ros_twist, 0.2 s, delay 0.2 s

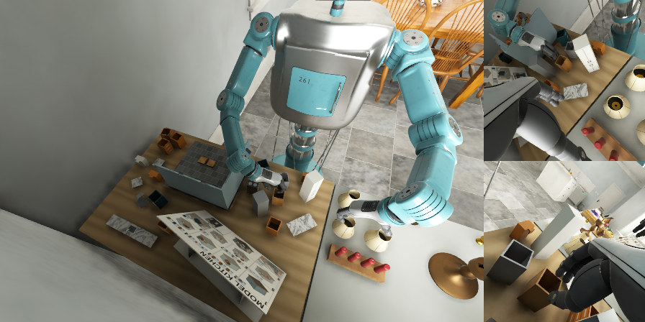R 470 -29 111, -2 16 -99, -15 98 16, 24, tips 15 27 125, 23 66 125, 6 66 125. L 564 269 273, 6 34 -94, 16 92 35, 96, tips 15 12 123, 21 -106 124, 4 -106 125. Base. Camera 879 60 917, -50 -27 -82, -40 91 -6

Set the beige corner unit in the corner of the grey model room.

right_twist: {linear: {x: -0.001, y: 0.003, z: -0.076}, angular: {x: 0.00, y: 0.00, z: 0.00}}
right_gripper: {position: 0.008}
right_thumb: {thumb_x: 0.000, thumb_y: 0.014, thumb_z: 0.000}
right_index: {index_x: 0.000, index_y: -0.017, index_z: 0.001}
right_middle: {middle_x: 0.000, middle_y: -0.017, middle_z: 0.001}
left_twist: {linear: {x: 0.000, y: 0.000, z: 0.000}, angular: {x: 0.00, y: 0.00, z: 0.00}}
left_gripper: {position: 0.096}
left_thumb: {thumb_x: 0.000, thumb_y: 0.000, thumb_z: 0.000}
left_index: {index_x: 0.000, index_y: 0.000, index_z: 0.000}
left_middle: {middle_x: 0.000, middle_y: 0.000, middle_z: 0.000}
cmd_vel: {linear: {x: 0.000, y: 0.000}, angular: {z: 0.00}}
